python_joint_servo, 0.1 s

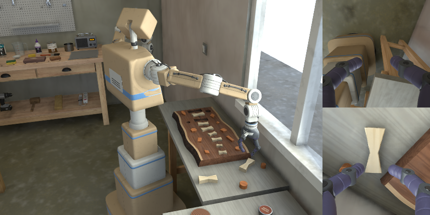R joints 99 71 -127 50 -69 21 -36, 296 -673 95, 0 0 -100, -31 95 0, 34, tips 0 -25 147, 0 25 147. L joints 119 66 -121 123 -80 7 -38, 300 405 165, 0 0 -100, 100 -4 0, 40, tips 0 29 146, 0 -28 146. Torso joints 598. Base. Camera -692 -1562 996, 43 78 -45, 87 -50 -4
right.servo_j([1.720, 1.231, -2.213, 0.864, -1.198, 0.362, -0.625])
right.gripper.move(0.034)
right.move_thumb(0.000, -0.025, 0.147)
right.move_index(0.000, 0.025, 0.147)
left.servo_j([2.073, 1.151, -2.120, 2.146, -1.388, 0.115, -0.658])
left.gripper.move(0.040)
left.move_thumb(0.000, 0.029, 0.146)
left.move_index(0.000, -0.028, 0.146)
torso.move(0.598)
base.move(0.000, 0.000, 0.000)

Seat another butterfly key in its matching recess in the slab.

right.servo_j([1.712, 1.227, -2.216, 0.852, -1.193, 0.371, -0.628])
right.move_thumb(0.000, -0.026, 0.146)
right.move_index(0.000, 0.026, 0.146)
left.servo_j([2.071, 1.143, -2.119, 2.146, -1.387, 0.116, -0.653])
left.move_thumb(0.000, 0.028, 0.146)
left.move_index(0.000, -0.028, 0.147)
